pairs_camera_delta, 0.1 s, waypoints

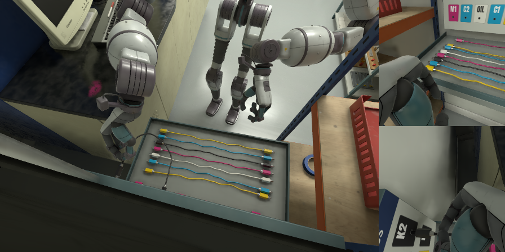R -195 100 562, 18 94 27, -80 -2 60, 0, tips 26 48 134, 28 65 136, 9 56 79. L 240 -50 793, -34 61 71, -45 -77 45, 17, tips 24 -32 133, 25 -84 135, 9 -55 93. Base. Camera 1539, -7 -46 -88

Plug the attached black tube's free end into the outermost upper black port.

R: position x=-1 y=+2 z=+0 rotation rx=+0.0 ry=+0.0 rz=+0.1 thumb thumb_x=+3 thumb_y=+25 thumb_z=-17 index index_x=+6 index_y=-25 index_z=-20 middle middle_x=+0 middle_y=+0 middle_z=+0 | L: position x=+0 y=+0 z=+0 rotation rx=-0.1 ry=-0.6 rz=+0.1 grip=+1 thumb thumb_x=+0 thumb_y=+0 thumb_z=+0 index index_x=+0 index_y=-1 index_z=+0 middle middle_x=+0 middle_y=+0 middle_z=+0 | base forward=+1 left=+0 turn_left=+0.0
